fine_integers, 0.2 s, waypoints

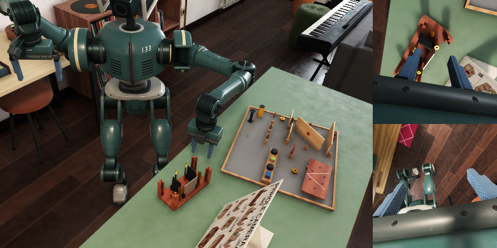R 393 -276 395, 0 0 -100, 0 -100 0, 110. L 527 253 172, 1 0 -100, 50 87 0, 49. Base. Camera 1298 68 976, -75 12 -65, 10 99 7
39326,-27623,39526,-31407,-5,10,11000,52747,25313,17188,8081,30269,39,4910,0,0,0

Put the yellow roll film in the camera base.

39319,-27628,39484,-31413,2,-2,11000,48829,29004,16487,7995,30359,-29,4909,-11,1,1
